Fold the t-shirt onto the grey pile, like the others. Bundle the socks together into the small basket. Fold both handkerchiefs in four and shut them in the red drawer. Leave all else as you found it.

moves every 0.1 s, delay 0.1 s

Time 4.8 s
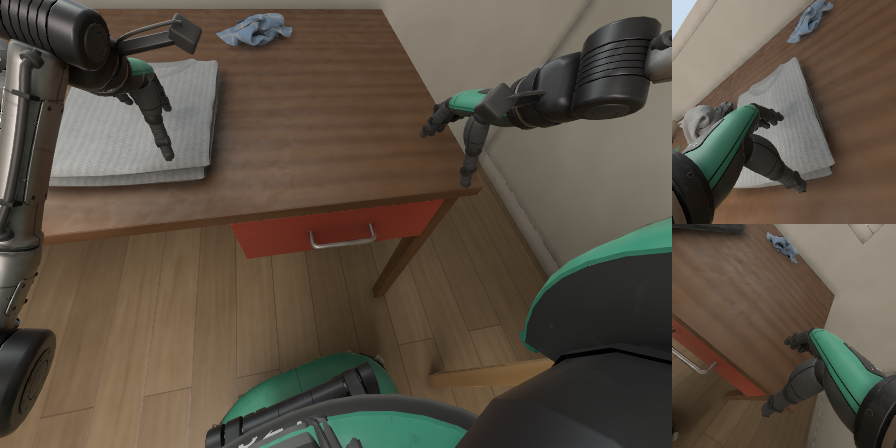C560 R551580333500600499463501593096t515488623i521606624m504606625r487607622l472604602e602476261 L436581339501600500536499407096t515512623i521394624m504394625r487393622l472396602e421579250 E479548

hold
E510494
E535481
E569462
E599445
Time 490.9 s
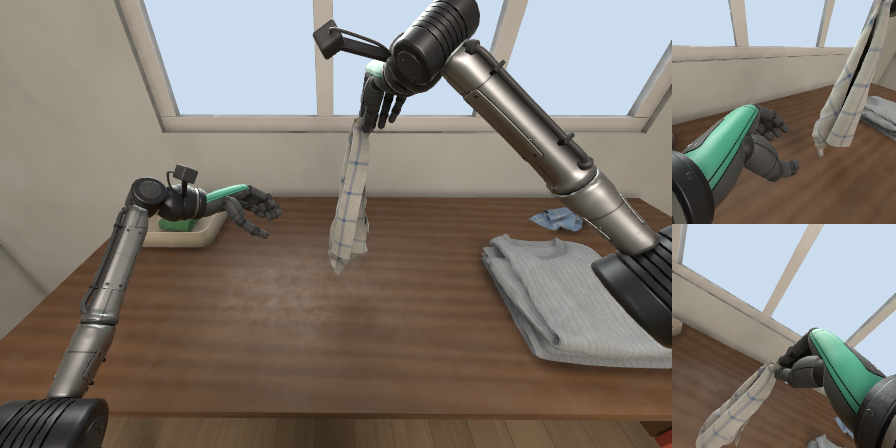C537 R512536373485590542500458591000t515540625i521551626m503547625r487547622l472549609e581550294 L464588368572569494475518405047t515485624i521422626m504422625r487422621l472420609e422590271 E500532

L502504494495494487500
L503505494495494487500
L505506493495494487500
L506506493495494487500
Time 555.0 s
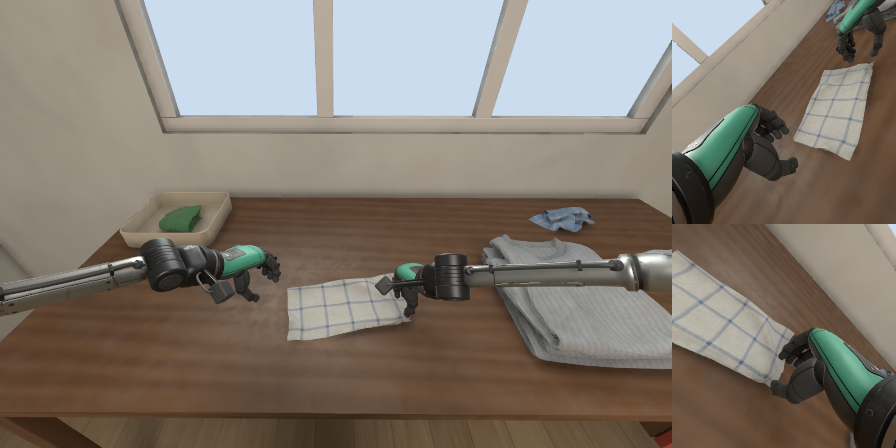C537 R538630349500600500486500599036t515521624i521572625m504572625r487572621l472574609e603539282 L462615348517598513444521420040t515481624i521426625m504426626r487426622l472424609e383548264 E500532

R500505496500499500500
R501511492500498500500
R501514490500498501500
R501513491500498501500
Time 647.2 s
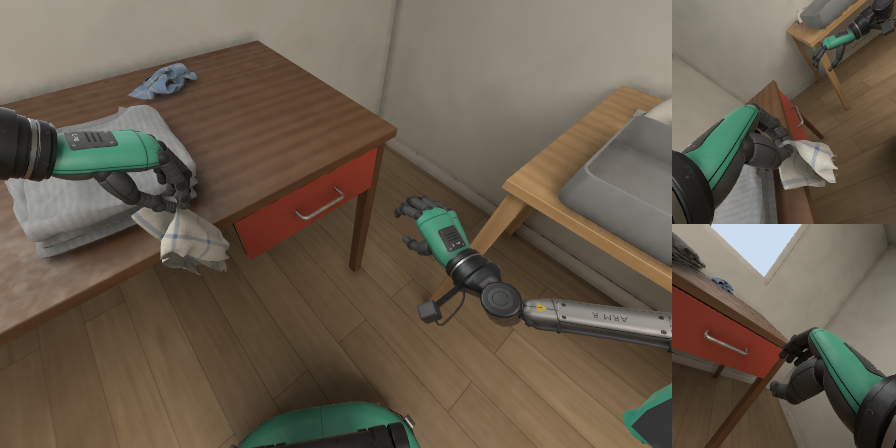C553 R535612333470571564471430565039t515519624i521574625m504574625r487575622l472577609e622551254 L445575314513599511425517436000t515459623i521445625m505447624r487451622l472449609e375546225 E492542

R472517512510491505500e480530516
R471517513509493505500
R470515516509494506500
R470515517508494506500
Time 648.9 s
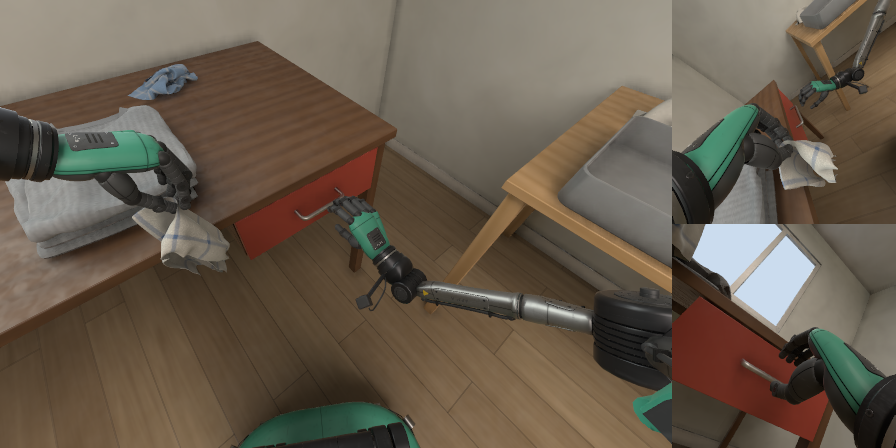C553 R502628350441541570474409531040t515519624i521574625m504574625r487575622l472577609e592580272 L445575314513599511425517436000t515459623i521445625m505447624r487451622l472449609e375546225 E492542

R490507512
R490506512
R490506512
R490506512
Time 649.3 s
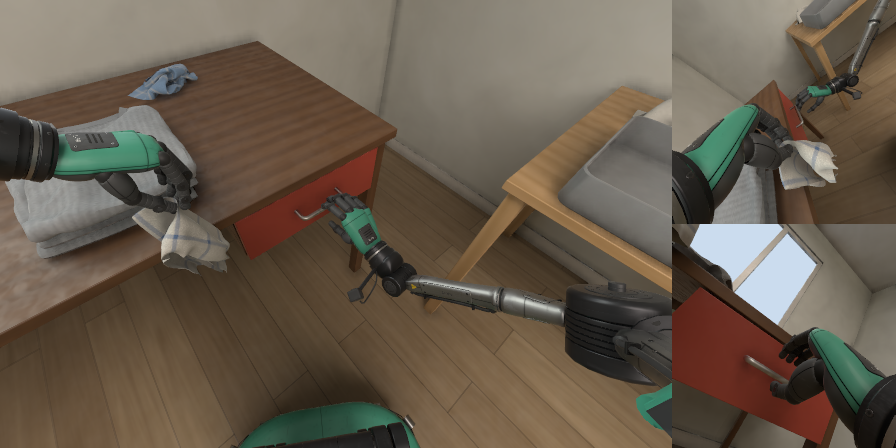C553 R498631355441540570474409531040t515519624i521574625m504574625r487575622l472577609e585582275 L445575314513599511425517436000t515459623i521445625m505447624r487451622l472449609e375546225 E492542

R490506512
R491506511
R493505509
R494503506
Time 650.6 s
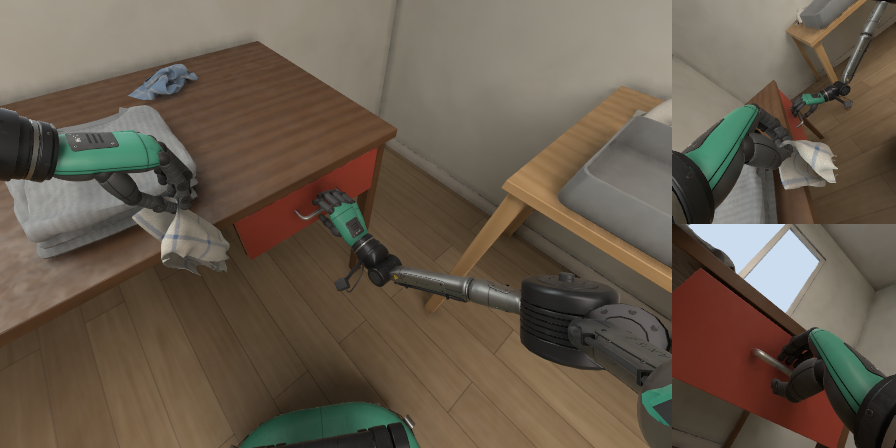C553 R492635362441541570474409531030t515523624i521568625m504569625r487569622l472573609e574584279 L445575314513599511425517436000t515459623i521445625m505447624r487451622l472449609e375546225 E492542

Rt500504500i500495500m500495500r500495500l500495500
Rt500504500i500495500m500495500r500495500l500495500
Rt500504500i500495500m500495500r500495500l500495500
Rt500504500i500495500m500495500r500495500l500494500
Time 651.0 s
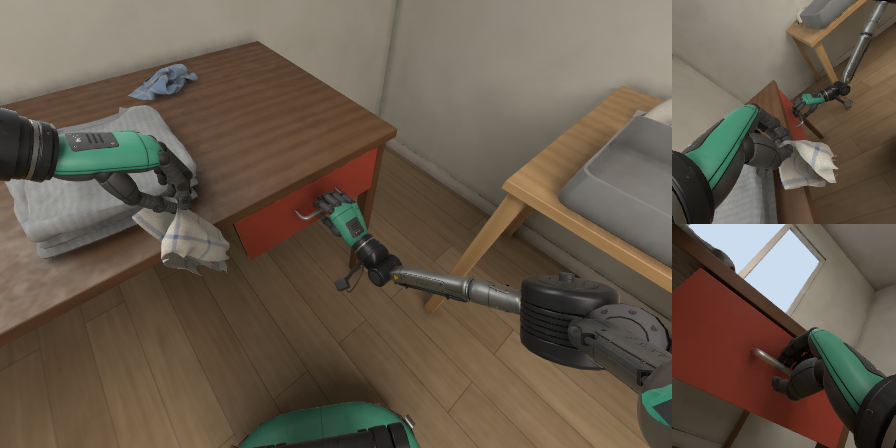C553 R492635362441541570474409531019t515528624i521562625m504562626r487563622l472566609e574584279 L445575314513599511425517436000t515459623i521445625m505447624r487451622l472449609e375546225 E492542

Rt500504500i500495500m500495500r500495500l500494500
Rt500504500i500495500m500495500r500495500l500494500
Rt500504500i500494500m500494500r500495500l500494500
Rt500504500i500494500m500494500r500500499l501494500
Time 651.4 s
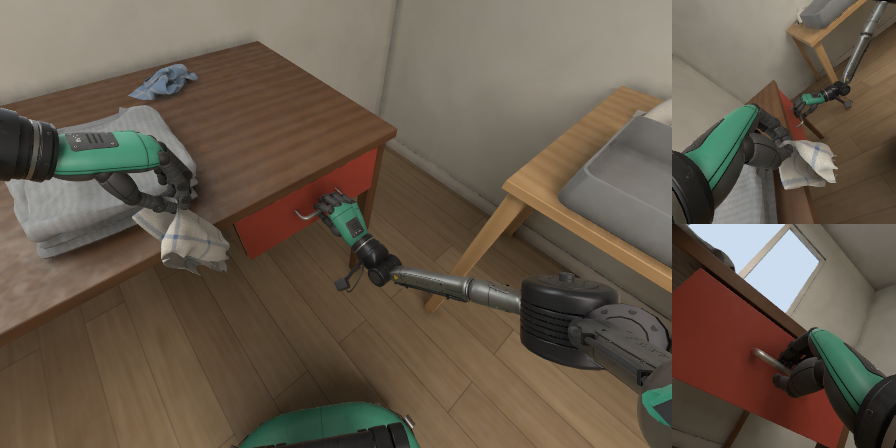C553 R492635362441541570474409531009t515532624i521556626m504556626r487558622l472558609e574584279 L445575314513599511425517436000t515459623i521445625m505447624r487451622l472449609e375546225 E492542

R500500500t500505500i500499499r500501499
Rt500505500i500500499m500500499
Rt500501500i500496499m500498499
Rt501514495i499488497m500494497r500499500l500498499
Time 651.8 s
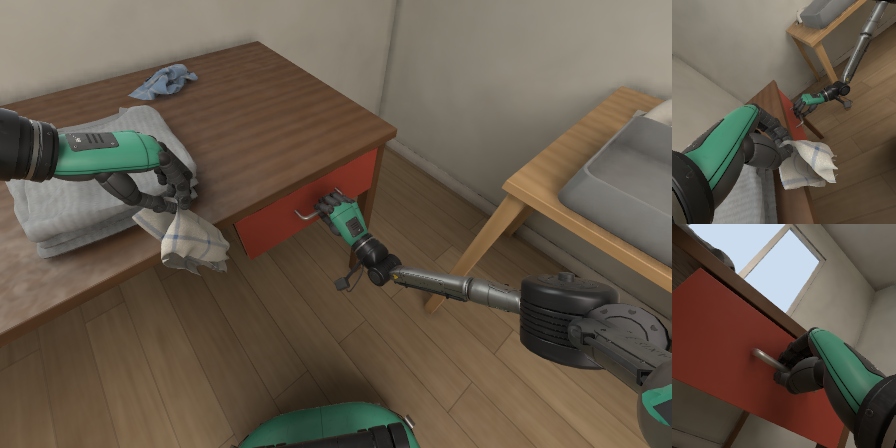C553 R492635362441541570474409531003t515536625i521555626m504554626r487558621l473554610e574584279 L445576314513599511425517436000t515459623i521445625m505447624r487451622l472449609e375546225 E492542

Rt503527487i498480492m501489495r501497499l500497499
Rt505536480i498476488m501487493r501496499
Rm501489494l501497499
Ri496478489r500497499
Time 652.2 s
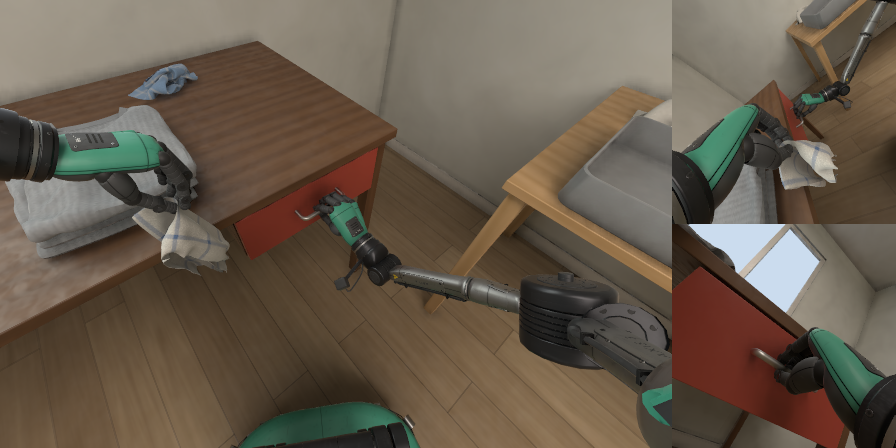C553 R492635363441541570473409531000t516539623i522551626m503550625r488556621l472554609e574584279 L445576314513599511425517436000t515459623i521445625m505447624r487451622l472449609e375546225 E492542

hold
Rm502491495r500497499
hold
hold
hold
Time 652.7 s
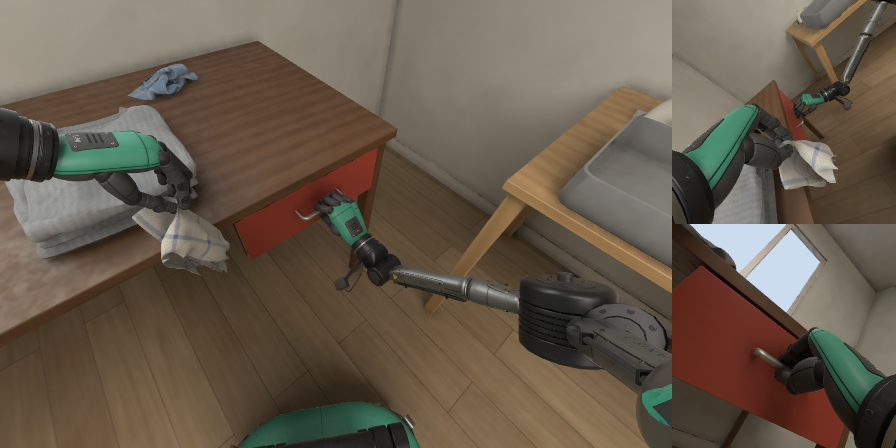C553 R492635363442541570473409530000t516539623i521552626m504549625r488556621l472554609e574584279 L445576314513599511425517436000t515459623i521445625m505447624r487451622l472449609e375546225 E492542

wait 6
Rt504533482i498477489m500492496r501496499
hold
hold
hold
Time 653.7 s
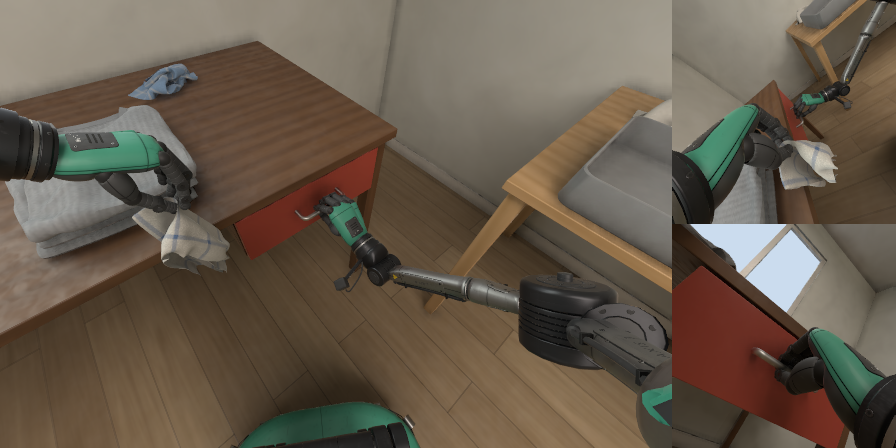C553 R492635363442541570473409530000t516539623i521552626m503549625r488555621l472554609e574584279 L445576314513599511425517436000t515459623i521445625m505447624r487451622l472449609e375546225 E492542

R502499498
R503499496
R505499495
R505499494
R506499494
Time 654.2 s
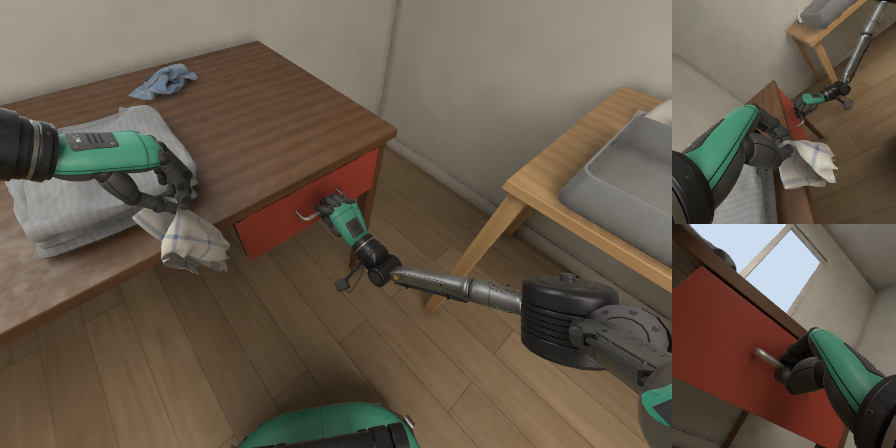C553 R493635362442541570473409530000t515539623i521552626m503549625r488555621l472554609e575584278 L445576314513599511425517436000t515459623i521445625m505447624r487451622l472449609e375546225 E492542

R506499494
R505499494r500495498l502496499
R505499494
R505499495
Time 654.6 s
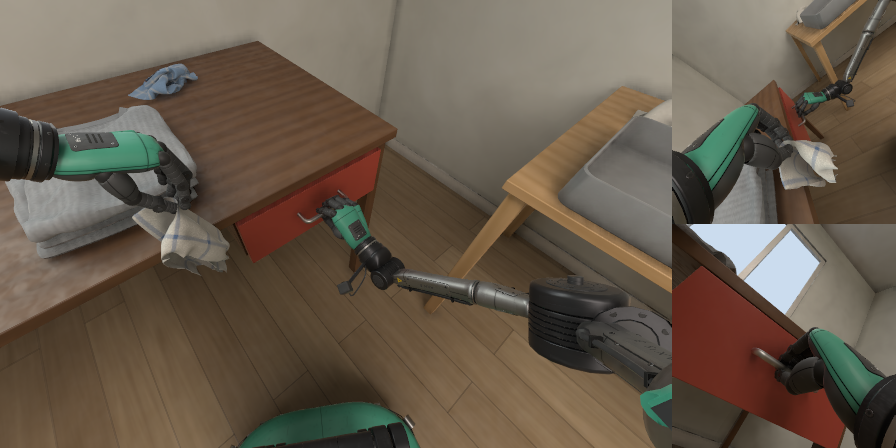C553 R494635360442541570473409530000t515539623i521552626m503549625r488555621l472554609e577584278 L445576314513598511425517436000t515459623i521445625m505447624r487451622l472449609e375546225 E492542

R505499495
R505499495
R504499496
R504500497
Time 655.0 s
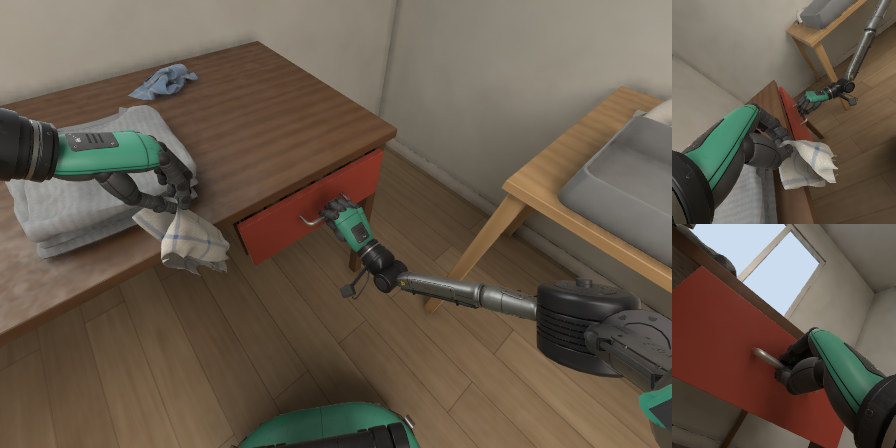C553 R496635358442541570473409530000t515539623i521552626m503549625r487554621l472553609e579584277 L445576314513598511425517436000t515459623i521445625m505447624r487451622l472449609e375546225 E492542

hold
hold
hold
R502499498t505534482m502491495l501498499
R505499495
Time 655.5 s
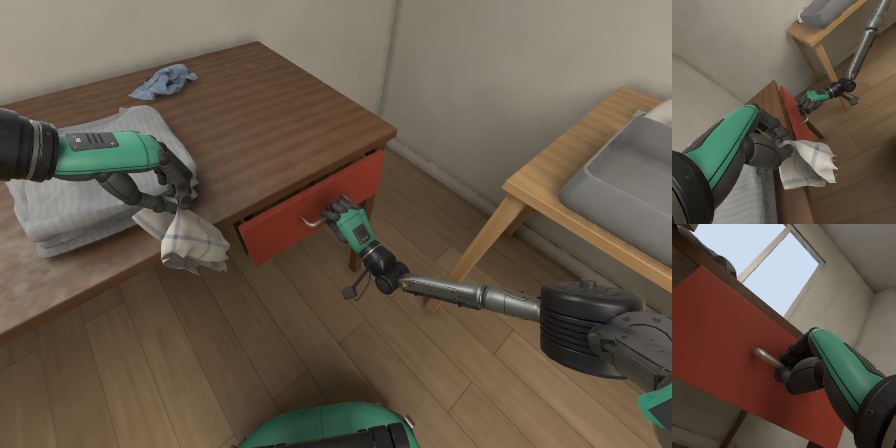C553 R496635358442541571473409530000t516539623i521552626m503549625r487554621l472554609e580584277 L445576314513598511425517436000t515459623i521445625m505447624r487451622l472449609e375546225 E492542

R508500491
R511499488
R512499486
R512499486
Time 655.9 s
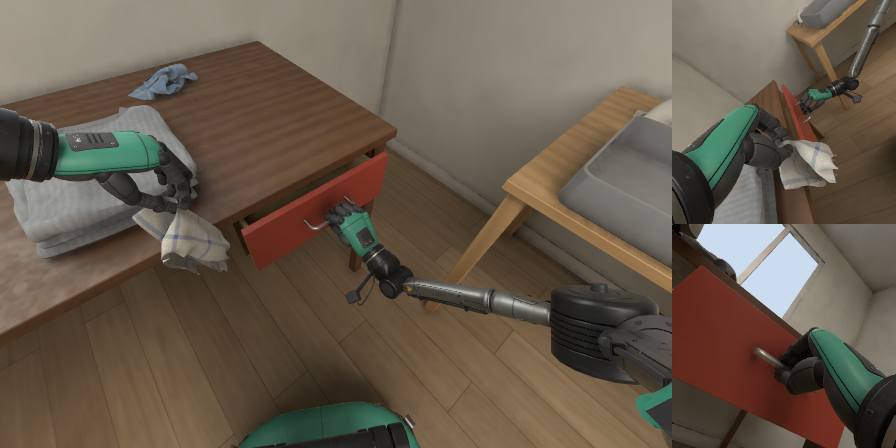C553 R499635355442541570473409530000t516539623i521551626m503548625r487554621l472554609e584584275 L445576314513598511425517436000t515459623i521445625m505447624r487451622l472449609e375546225 E492542

R512499486
R512499486
R512499486
R513499486
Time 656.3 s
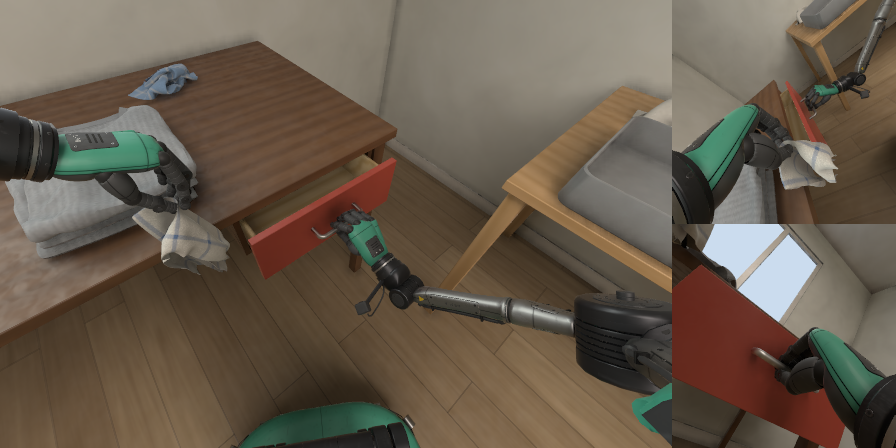C553 R504635349442541570473409531000t516539623i520550625m503547624r488553621l472554609e589583272 L445576314513598511425517436000t515459623i521445625m505447624r487451622l472449609e375546225 E492542

R513499486
R512499486
R512499486
R513499486
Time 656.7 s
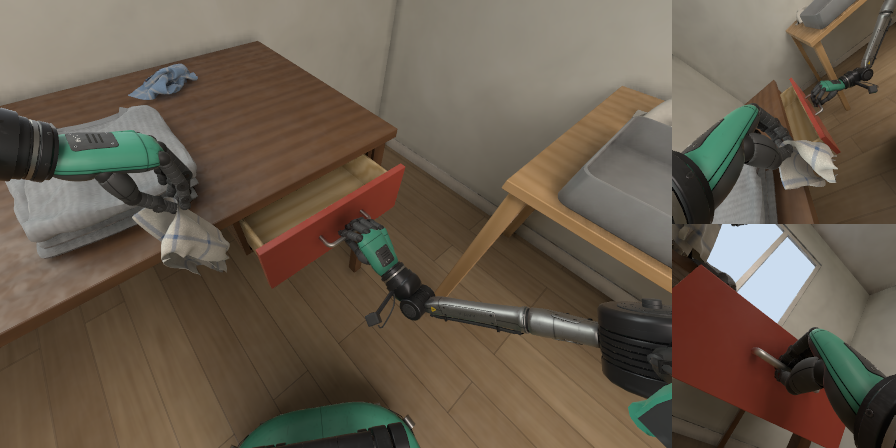C553 R508635343442541570473409531000t516539623i520550625m503546624r488553620l472555609e594581269 L445576314513598511425517436000t515459623i521445625m505447624r487451622l472449609e375546225 E492542

R513499486
R512499486
R512499486
R513499486
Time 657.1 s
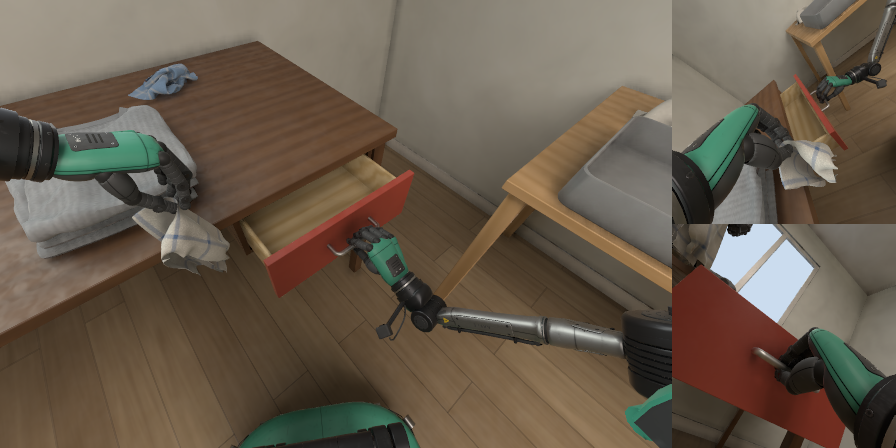C553 R513635337442541570473409531000t516539623i520550625m503546624r488552620l472555609e599579266 L445576314513598511425517436000t515459623i521445625m505447624r487451622l472449609e375546225 E492542

R513499486
R512499486
R512499486
R512499486
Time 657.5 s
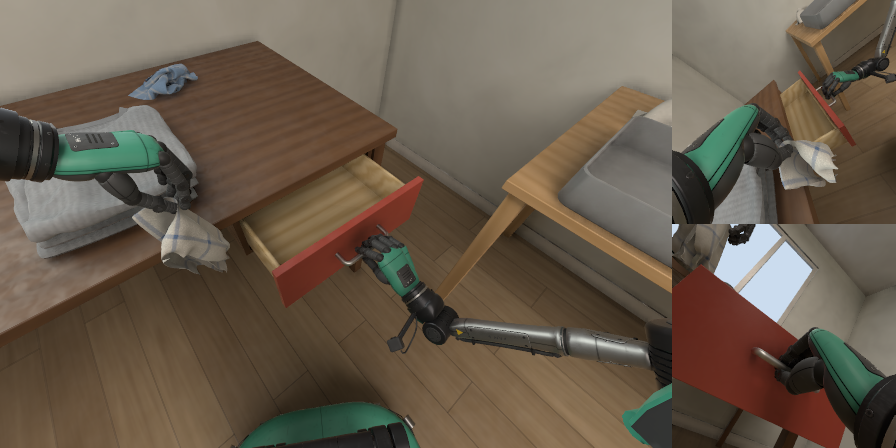C553 R518635332442541570473409531000t516539623i520550625m503546624r488552620l472555609e603577263 L445576314513598511425517436000t515459623i521445625m505447624r487451622l472449609e375546225 E492542

R511500487
R509500490
R506499494
R503499497
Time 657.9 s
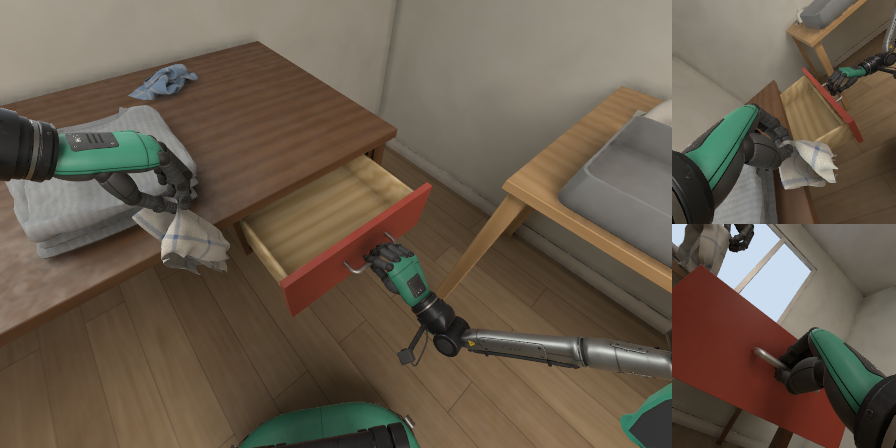C553 R522635327442541570473409531000t516540623i520550625m503546624r488552620l472555609e606576261 L445575314513598511425517436000t515459623i521445625m505447624r487451622l472449609e375546225 E492542

hold
hold
R502499498
R504499497
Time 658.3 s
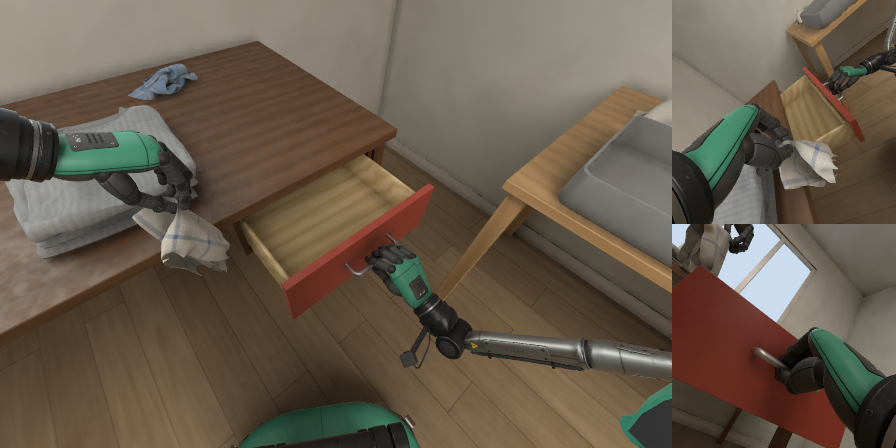C553 R523635326441541570473409531000t516539623i520550625m503546624r488552620l472555609e607575260 L445576314513599511425517436000t515459623i521445625m505447624r487451622l472449609e375546225 E492542

R505499495
R505499495
R505499495
R505499495
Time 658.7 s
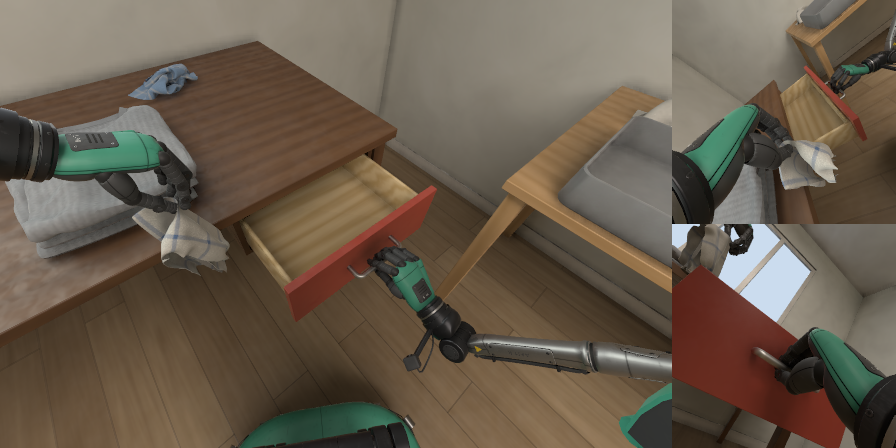C553 R524635324441541570473409531000t516539623i520550625m503546624r488552620l472555609e608575259 L445575314513599511425517436000t515459623i521445625m505447624r487451622l472449609e375546225 E492542

R505499495
R505499495
R505499495
R505499495
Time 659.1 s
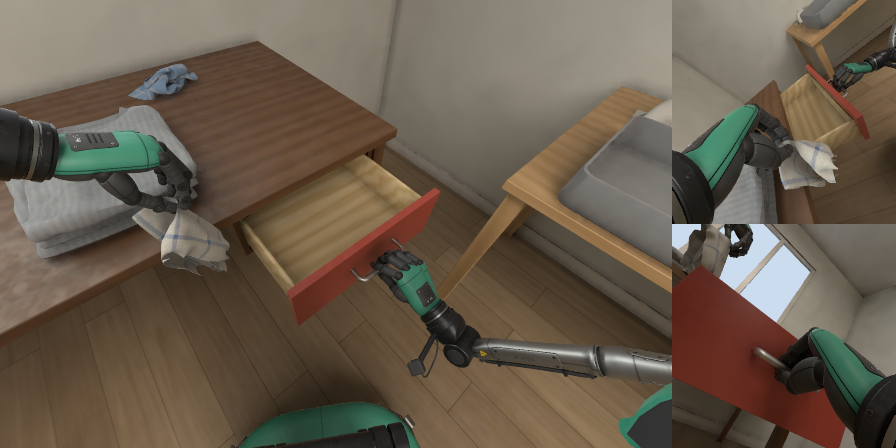C553 R526635322441541570473409531000t516540623i520550625m503546624r488552620l472555609e609574259 L445576314513599511425517436000t515459623i521445625m505447624r487451622l472449609e375546225 E492542

R504499495
R505500495
R505500495
R505499495
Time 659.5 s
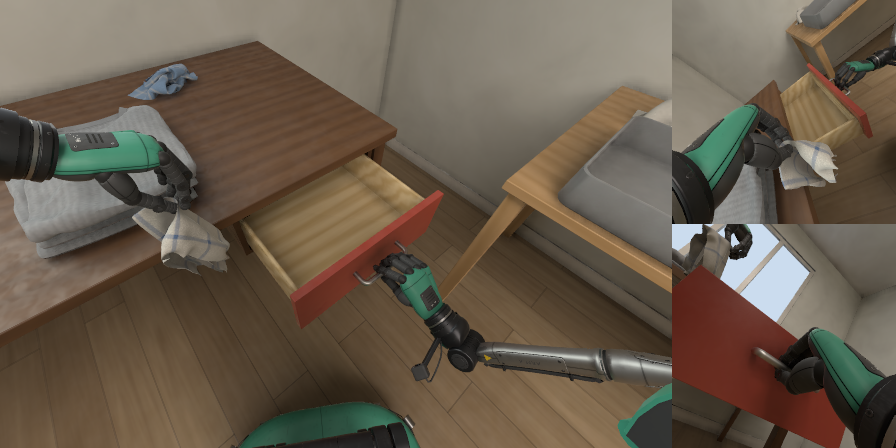C553 R528635320441541570473409531000t516540623i520550625m503546624r488552620l472555609e610573258 L445576314513599511425517436000t515459623i521445625m505447624r487451622l472449609e375546225 E492542

R505499495
R504499495
R504499495
R505500495
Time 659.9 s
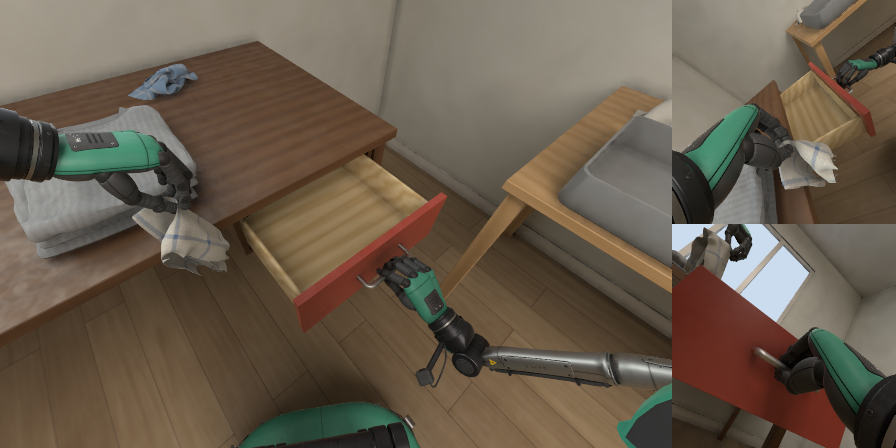C553 R529635319442541570473409531000t516540623i520550625m503546624r488552620l472555609e611572257 L445576314513599511425517436000t515459623i521445625m505447624r487451622l472449609e375546225 E492542

R505500495
R505499495
R505499495
R505500495
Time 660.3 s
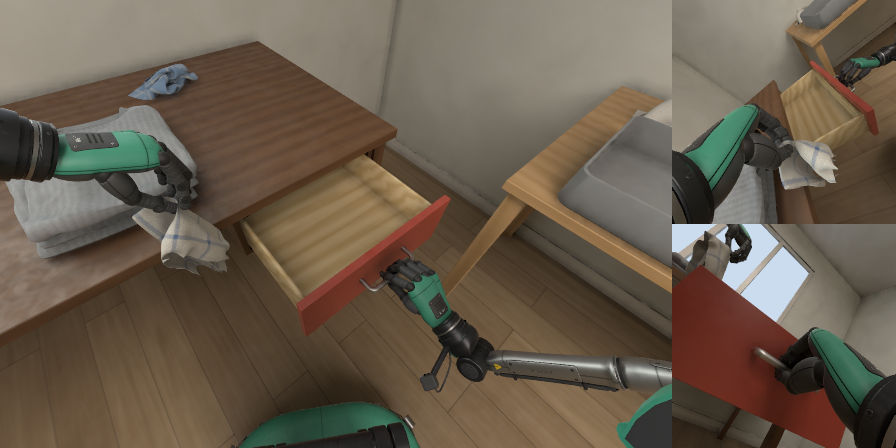C553 R531635317441541570473409531000t516540623i520550625m503546624r488552620l472555609e612572256 L445576314513598511425517436000t515459623i521445625m505447624r487451622l472449609e375546225 E492542

R504500495
R505500495
R505500495
R505499495
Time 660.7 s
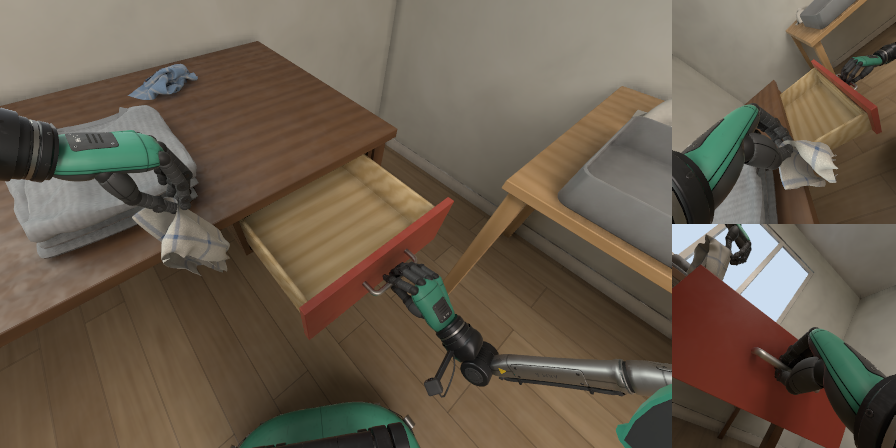C553 R532635315441541570473409531000t516540623i520550625m503546624r488552620l472555609e613571255 L445576314513598511425517436000t515459623i521445625m505447624r487451622l472449609e375546225 E492542

R505499495
R505500495
R505500495
R505500495
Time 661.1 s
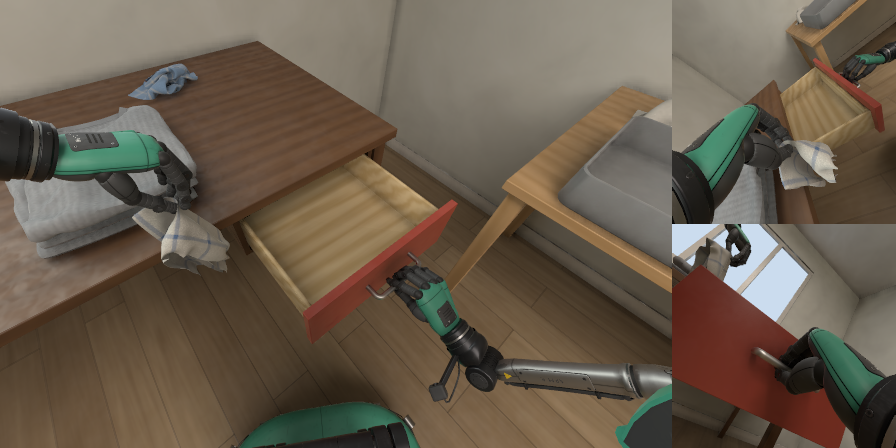C553 R534635313441541570473409531000t516540623i520550625m503546624r488552620l472555609e613570254 L445576314513598511425517436000t515459623i521445625m505447624r487451622l472449609e375546225 E492542

R505500495
R505500495
R505500495
R505500495
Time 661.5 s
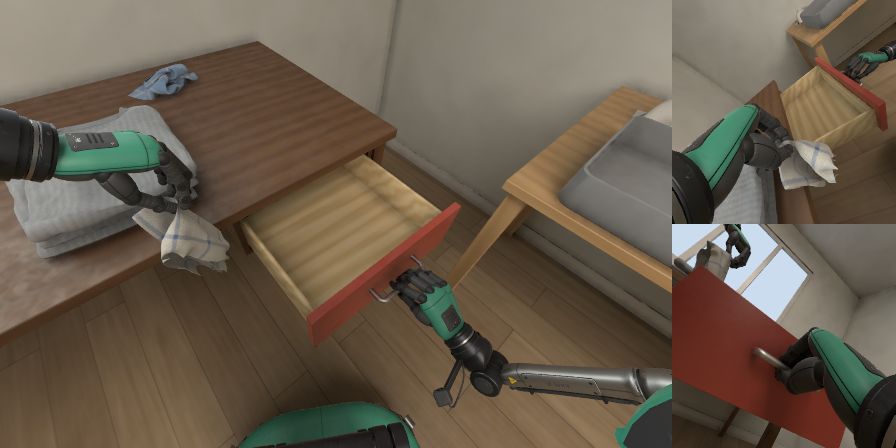C553 R536635311441541570473409531000t516540623i520550625m503546624r488552620l472555609e614569254 L445576314513598511425517436000t515459623i521445625m505447624r487451622l472449609e375546225 E492542

R505500495
R505500495
R504500496
hold
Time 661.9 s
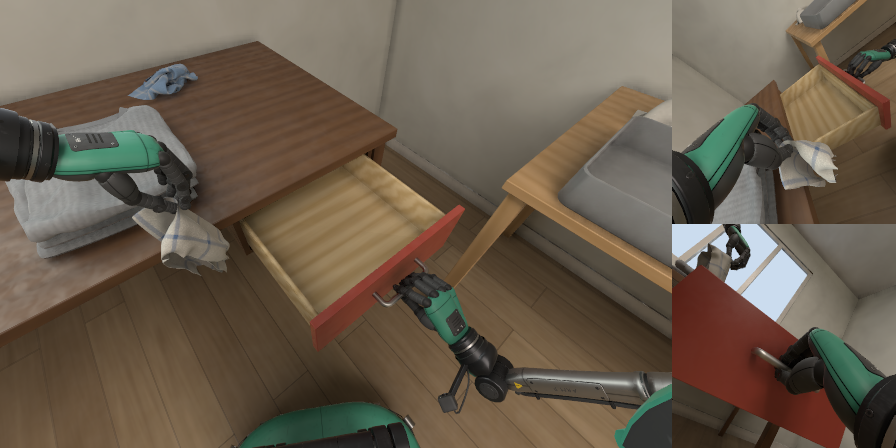C553 R537635309441541570473409531000t516540623i520550625m503546624r488552620l472555609e615569253 L445576314513598511425517436000t515459623i521445625m505447624r487451622l472449609e375546225 E492542

R501500499
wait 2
Rt502518493i499489495m501497498r500499500l500498500
Rt501500500i500499500m500499500r500499500l500499500
Rt500499500i500501500m500501500r500501500l500501500
Rt500499500i500501500m500502500r500502500l500502500
Rt500499499i500503500m500502499r500503500l500502500
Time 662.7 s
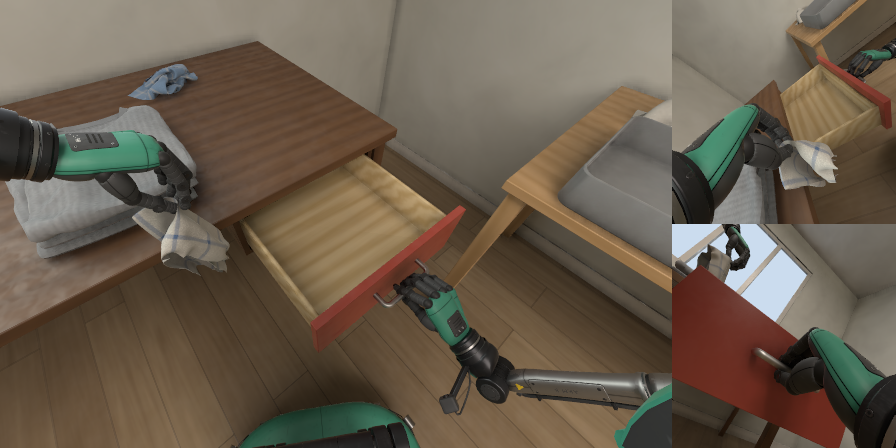C553 R537635309441541570474409531000t516537624i520554627m503547624r487553621l472556610e615568253 L445575314513599511425517436000t515459623i521445625m505447624r487451622l472449609e375546225 E492542

Rt500498499i500501499m500503499r500503500l500503500
Rt500491500i500511499m499513501r500509500l500508499
Rt499484501i500517498m500517501r500509500l499513499
Rt499482501i501522497m500521501r500513501l500511500
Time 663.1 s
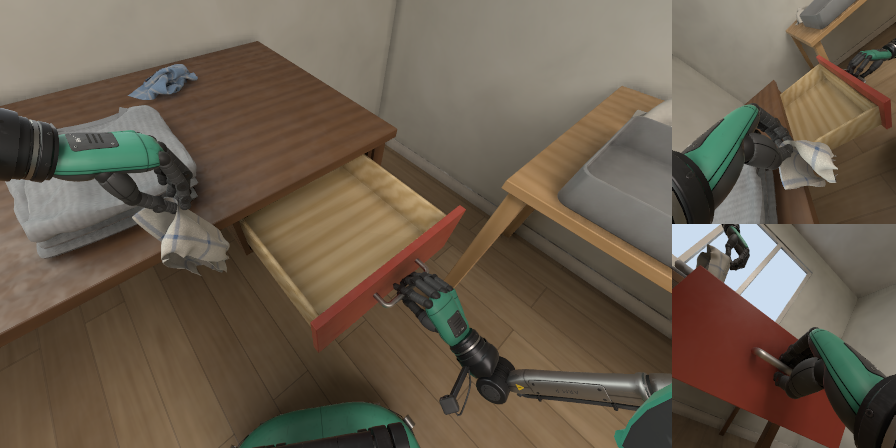C553 R537635309441541570474409531010t516532623i520558627m503555624r487560621l473562609e615568253 L445576314513599511425517436000t515459623i521445625m505447624r487451622l472449609e375546225 E492542

Ri501515499m501516501r500514501l500512500
Rt500495500i501506500l500508500
R500499500t500500501i500500501
Rm501501500l500502500
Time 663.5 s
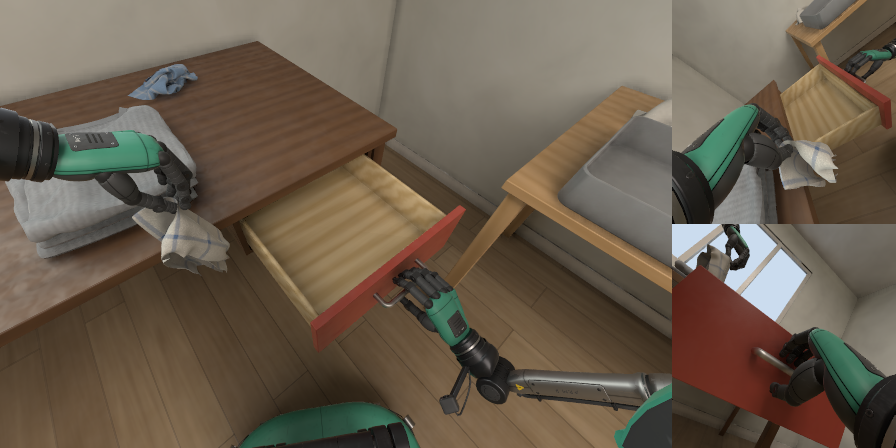C553 R537635309441541570474409531043t515517624i521576625m503574625r487575622l472576609e615568253 L445575314513599511425517436000t515459623i521445625m505447624r487451622l472449609e375546225 E492542

Rt500501500
hold
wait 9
R505496495499501500500 L504500501500500501500
R511492489498502499500 L509499503
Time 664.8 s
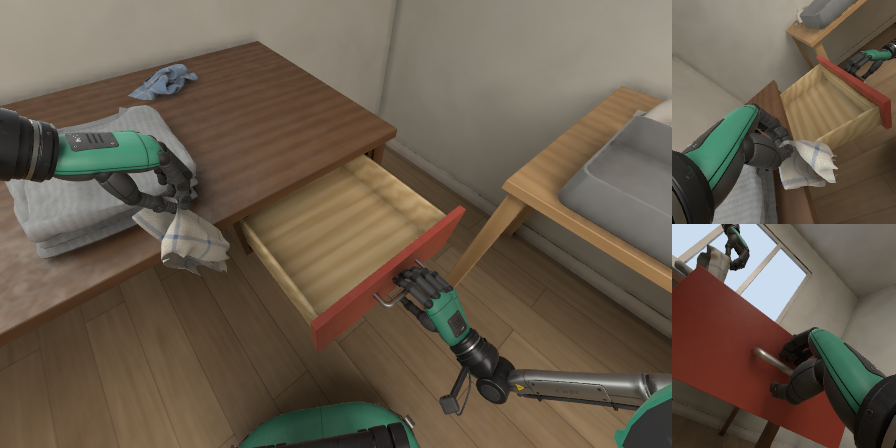C553 R537635309441541570474409531042t515518624i521575625m504575625r487576622l472578609e615568253 L445575314513599511425517436000t515459623i521445625m505447624r487451622l472449609e375546225 E492542

R517487485497503498500 L514499505500500501500
R520482485497504497500 L516499507499500502500
R517479491496504497500 L517500507
R512478499495504497500 L517500507499501501500
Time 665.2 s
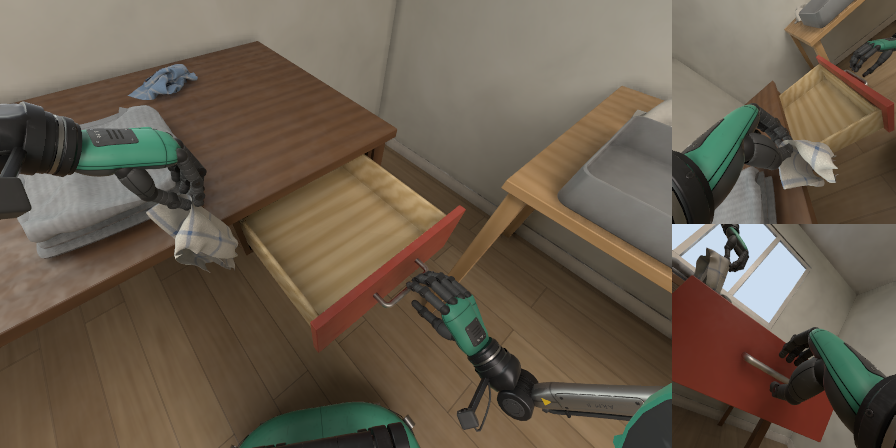C553 R544630303446545571472411536042t515518624i521575625m504575625r487576622l472578609e621560249 L450575316511599510424515436000t515459623i521445625m505447624r487451622l472449609e377551231 E492542

R510476507495503497500 L516500506
R510475512495502497500 L516500505500500501500
R511473514495502497500 L516501505
R512472515495503497500 L516501505500500501500
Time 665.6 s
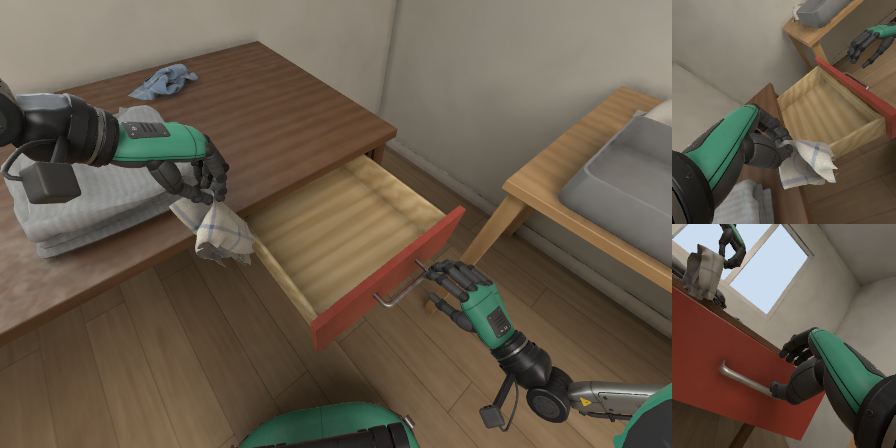C553 R549620305452553569470415544042t515518624i521575625m504575625r487576622l472578609e626547247 L457576319510599509424513437000t515459623i521445625m505447624r487451622l472449609e381555239 E492542

R512471518495503496500 L515502505
R512472519495502496500 L514502505499500500500
R512471519495502497500 L514502505
R511471518495503497500 L514502505500500501500
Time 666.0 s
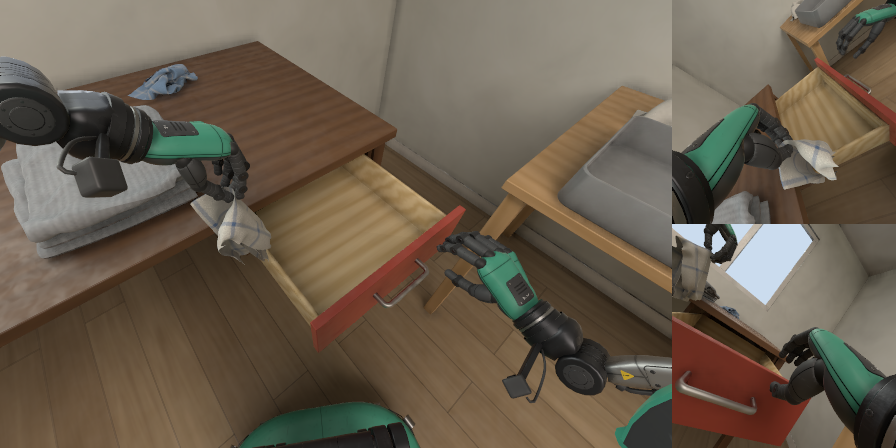C553 R555608313457561567467421552042t515518624i521575625m504575625r487576622l472578609e628532244 L464577321509599508424512437000t515459623i521445625m505447624r487451622l472449609e385558246 E492542

R510472518495503497500 L513503505
R508473518494502496500 L513503505500500501500
R506473518494501496500 L512503505
R505474518494500496500e498482486 L511504504
